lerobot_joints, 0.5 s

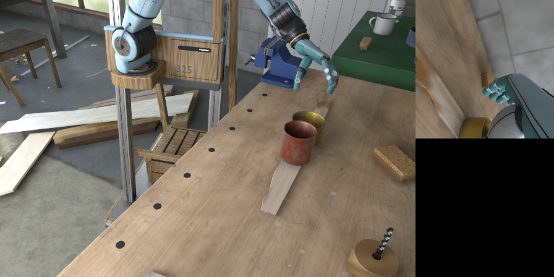R joints -75 26 21 112 84 -40 -103, 339 561 102, 55 2 -83, 13 99 11, 80, tips 16 -1 124, 21 94 126, 4 94 125, -12 95 122, -27 96 107. Torso joints 569. Camera 1282 486 578, -78 -21 -60, -26 97 0
{"j1.pos": -74.7, "j2.pos": 26.2, "j3.pos": 20.9, "j4.pos": 111.6, "j5.pos": 84.3, "j6.pos": -40.4, "j7.pos": -103.1, "grip.pos": 83, "thumb_x.pos": 15.8, "thumb_y.pos": -0.9, "thumb_z.pos": 124.5, "index_x.pos": 20.9, "index_y.pos": 94.1, "index_z.pos": 125.6, "middle_x.pos": 4.1, "middle_y.pos": 94.1, "middle_z.pos": 125.1, "ring_x.pos": -12.4, "ring_y.pos": 94.7, "ring_z.pos": 121.9, "little_x.pos": -27.3, "little_y.pos": 95.8, "little_z.pos": 106.6, "t1.pos": 568.9}

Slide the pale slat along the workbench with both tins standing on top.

{"j1.pos": -74.9, "j2.pos": 23.1, "j3.pos": 22.1, "j4.pos": 112.2, "j5.pos": 88.9, "j6.pos": -41.2, "j7.pos": -106.8, "grip.pos": 83, "thumb_x.pos": 15.9, "thumb_y.pos": -0.5, "thumb_z.pos": 124.5, "index_x.pos": 20.8, "index_y.pos": 94.1, "index_z.pos": 125.5, "middle_x.pos": 4.1, "middle_y.pos": 94.3, "middle_z.pos": 125.4, "ring_x.pos": -12.4, "ring_y.pos": 94.9, "ring_z.pos": 121.9, "little_x.pos": -27.3, "little_y.pos": 96.2, "little_z.pos": 106.8, "t1.pos": 568.9}
